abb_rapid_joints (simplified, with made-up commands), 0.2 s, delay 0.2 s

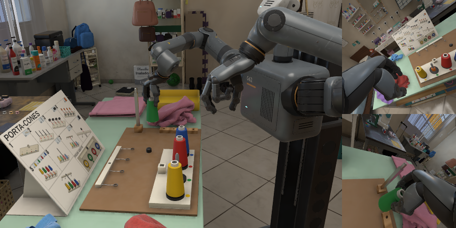R joints 39 107 -30 126 -108 98 -75, 425 -374 160, 1 -2 -100, 35 -94 2, 35, tips 17 19 124, 26 71 125, 6 70 125, -13 42 57. L joints 97 117 -60 127 -67 75 -156, 390 218 341, 0 0 -100, -97 24 0, 34, tips 17 -21 124, 26 -72 124, 6 -73 125, -13 -40 66. Torso joints 559. Camera 749 888 623, -29 -88 -37, -95 32 -3
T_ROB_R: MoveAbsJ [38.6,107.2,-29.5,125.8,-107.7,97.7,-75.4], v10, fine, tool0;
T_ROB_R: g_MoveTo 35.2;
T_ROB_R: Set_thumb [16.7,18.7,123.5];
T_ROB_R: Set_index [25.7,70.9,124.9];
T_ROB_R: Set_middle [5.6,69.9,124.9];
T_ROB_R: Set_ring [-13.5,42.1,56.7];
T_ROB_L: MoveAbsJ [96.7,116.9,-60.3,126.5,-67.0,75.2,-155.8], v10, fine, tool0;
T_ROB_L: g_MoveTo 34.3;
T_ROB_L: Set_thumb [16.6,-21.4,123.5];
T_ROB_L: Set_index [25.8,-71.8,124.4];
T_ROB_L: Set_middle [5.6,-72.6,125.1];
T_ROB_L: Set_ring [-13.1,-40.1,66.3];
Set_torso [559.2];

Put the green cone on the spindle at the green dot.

T_ROB_R: MoveAbsJ [49.8,98.7,-28.3,129.8,-106.5,102.7,-85.2], v300, fine, tool0;
T_ROB_R: g_MoveTo 20.2;
T_ROB_R: Set_thumb [19.0,38.6,119.4];
T_ROB_R: Set_index [24.8,60.6,122.7];
T_ROB_R: Set_middle [5.6,59.5,121.7];
T_ROB_R: Set_ring [-13.3,41.4,57.0];
T_ROB_L: MoveAbsJ [96.7,117.2,-60.4,126.6,-66.9,75.1,-155.9], v10, fine, tool0;
T_ROB_L: Set_thumb [16.7,-21.3,123.5];
T_ROB_L: Set_index [26.2,-71.8,124.4];
T_ROB_L: Set_middle [5.6,-72.7,125.1];
T_ROB_L: Set_ring [-13.3,-40.5,66.0];
